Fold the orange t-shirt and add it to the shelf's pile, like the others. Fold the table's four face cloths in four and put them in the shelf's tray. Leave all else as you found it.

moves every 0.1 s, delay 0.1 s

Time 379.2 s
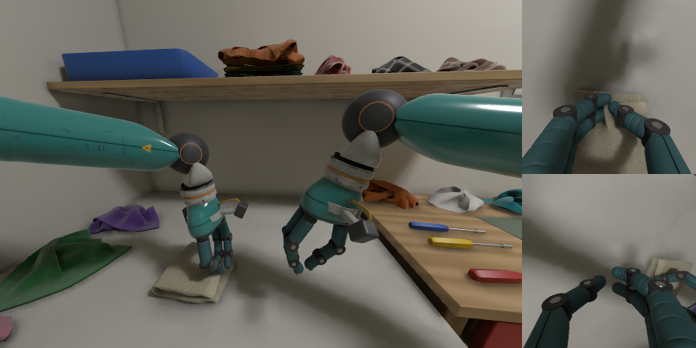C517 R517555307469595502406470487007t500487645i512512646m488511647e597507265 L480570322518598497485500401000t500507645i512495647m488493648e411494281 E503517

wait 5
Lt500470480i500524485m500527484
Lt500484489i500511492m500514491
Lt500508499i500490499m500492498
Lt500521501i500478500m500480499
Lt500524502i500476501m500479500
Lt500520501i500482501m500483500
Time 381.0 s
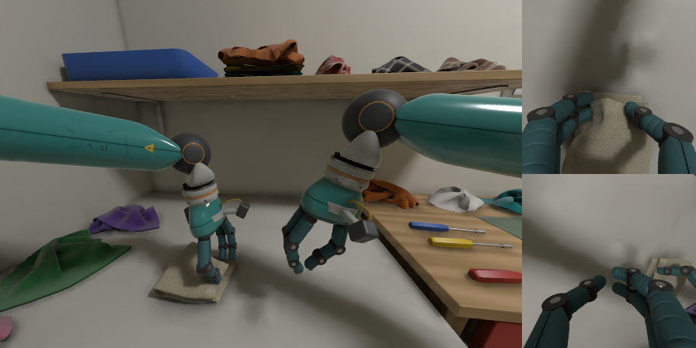C517 R517555307469595502406470487007t500487645i512512646m488511647e597507265 L480570322518598497485500401041t500530645i512471647m488472647e411494281 E503517

L500490500
L500487500
L500486500
L500487499500500501500
L500487500
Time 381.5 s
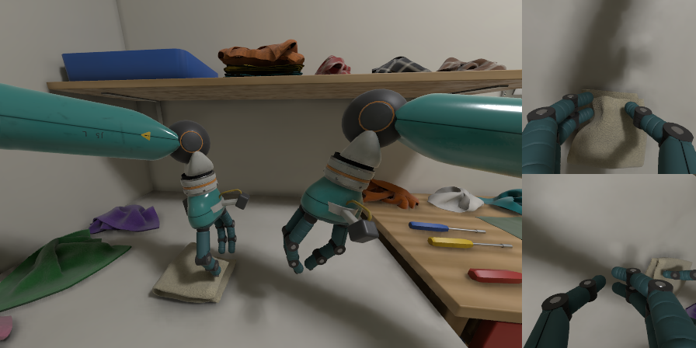C517 R517555307469595502406470487007t500487645i512512646m488511647e597507265 L480564322518598497485500401041t500530645i512471647m488472647e410491282 E503517

L500486500
L500486500
L500487500
L500490500
L500493500
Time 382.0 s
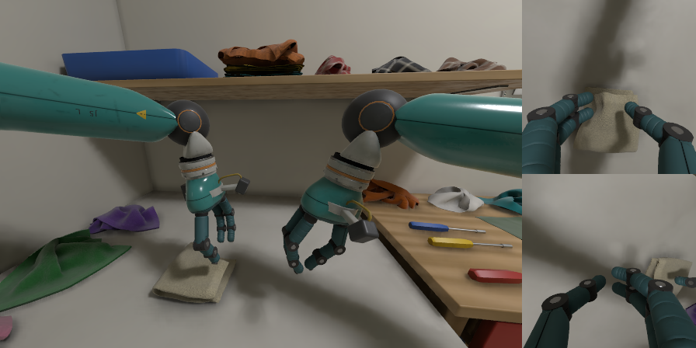C517 R517555307469595502406470487007t500487645i512512646m488511647e597507265 L480557322517599497485500401041t500530645i512471647m488472647e409487282 E503517

L500496500
hold
hold
hold
R499501503500501502500
